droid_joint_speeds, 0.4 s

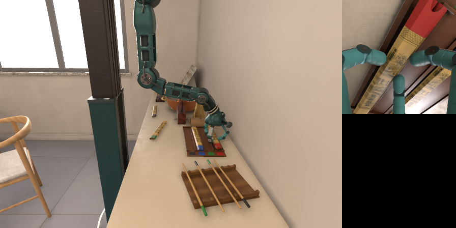R joints 13 -7 87 8 -41 167, 393 -63 16, 1 0 -100, -100 8 -1, 37, tips 0 -29 136, 22 13 135, -22 13 136. Torso joints 833. Base. Camera 107 -855 460, 8 93 -35, 100 -8 1

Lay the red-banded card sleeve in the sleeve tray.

[0.00, 0.02, -0.09, 0.01, 0.07, -0.02, 0.85, 0.000, 0.000, 0.000, 0.000, 0.000, 0.000, 0.000, 0.000, 0.000, 0.000, 0.000, 0.000, 0.000]
